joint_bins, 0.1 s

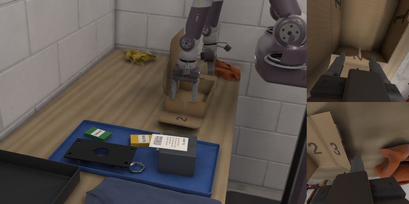R joints 19 38 44 91 8 20 -26, 330 -271 833, -18 11 -98, -2 -99 -11, 0. L joints -9 32 37 99 0 12 -82, 392 135 882, 0 0 -100, -100 3 0, 69. Torso joints 779. Base. Camera 195 1418 1476, 22 -87 -44, -96 -27 6

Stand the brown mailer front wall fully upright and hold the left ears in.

128 129 128 127 129 129 126 0 128 128 128 128 128 128 128 190 128 128 128 128
